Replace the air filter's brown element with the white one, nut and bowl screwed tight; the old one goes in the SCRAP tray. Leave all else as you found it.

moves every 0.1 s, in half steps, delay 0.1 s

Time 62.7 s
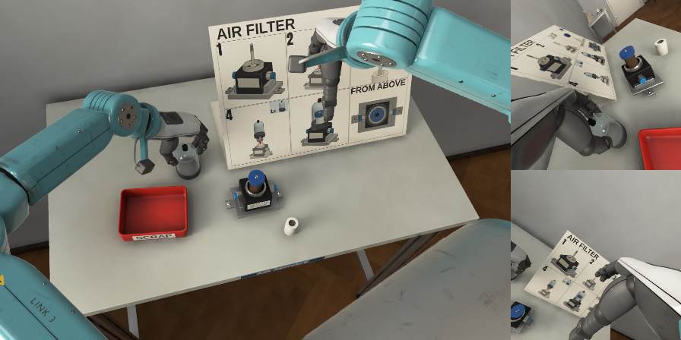C559 R536621363500600500495500600096t515488623i524605624m506606625e604598322 L477685370500600500421500438039t517481624i524426625m506427625e427621294

R489514495500504500500t500505501i500491501m500494500 Lt500488498i499506499m500506499
R479530491500510500500t500510501i500486501m500489500 L500500500t501500500i500501500m500501500
R468546486500512500500t500512501i500486500m500488500 Lt500501500i500499500m500499500
R463554483500512500500t500513500i500489500m500488500 Lt500501500i500498500m500498500
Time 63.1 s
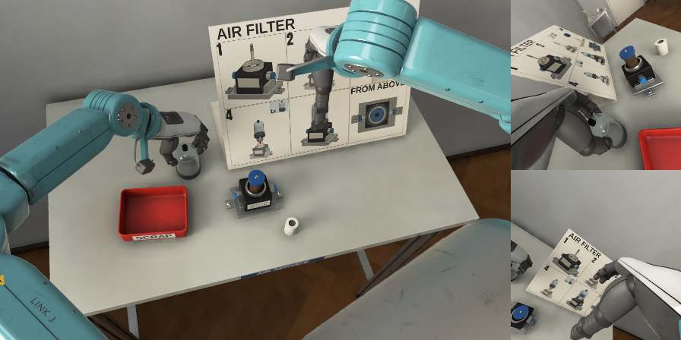C559 R532627361500600500500500600082t515497624i524592625m506596625e601599322 L477685370500600500421500438042t517483624i524425626m506427626e427621294

R461558481500512500500t500512500i500488500m500488500 Lt500501500i500498500m500498500
R459560480500512500500t500512500i500487500m500488500 L500496500t500502500i500497500m500497500
R459562482500512500500t500512500i500494500m500488500e461504495 L500482500t499508500i500492500m500492500
R461562481500512500500t500510500i500495500m500495500e462498491 L500460500t499509500i500491500m500490500
